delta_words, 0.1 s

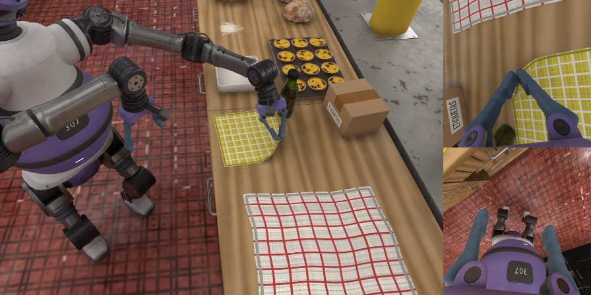R -219 698 597, 0 100 0, -64 0 -77, 100. L 185 795 675, 30 84 -45, -95 20 -26, 1. Camera 871, 0 79 62, 100 0 0

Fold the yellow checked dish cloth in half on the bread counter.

R right 0 tipaway 0 L left 33 up 25 away 6 tipaway 1 cw 4 tipright 6 close 1
